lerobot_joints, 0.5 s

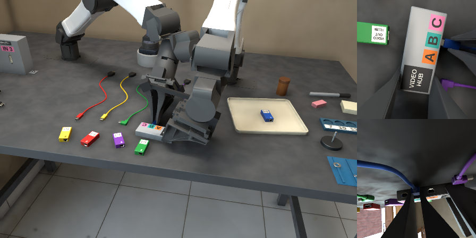R joints 62 55 53 51 130 58, 385 147 17, 70 -6 -71, 6 100 -2, 10. L joints 2 29 98 55 73 89, 429 192 14, -3 -30 -95, -100 6 2, 39. Camera 983 344 445, -81 -18 -56, -25 97 4
{"right_j1.pos": 62.5, "right_j2.pos": 55.0, "right_j3.pos": 52.9, "right_j4.pos": 51.3, "right_j5.pos": 130.4, "right_j6.pos": 57.7, "right_grip.pos": 13, "left_j1.pos": 2.3, "left_j2.pos": 28.9, "left_j3.pos": 98.0, "left_j4.pos": 54.5, "left_j5.pos": 72.6, "left_j6.pos": 88.8, "left_grip.pos": 53}

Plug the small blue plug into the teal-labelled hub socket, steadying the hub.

{"right_j1.pos": 62.2, "right_j2.pos": 55.4, "right_j3.pos": 52.5, "right_j4.pos": 50.7, "right_j5.pos": 130.8, "right_j6.pos": 56.8, "right_grip.pos": 0, "left_j1.pos": 2.4, "left_j2.pos": 28.8, "left_j3.pos": 98.1, "left_j4.pos": 54.2, "left_j5.pos": 72.6, "left_j6.pos": 88.5, "left_grip.pos": 39}
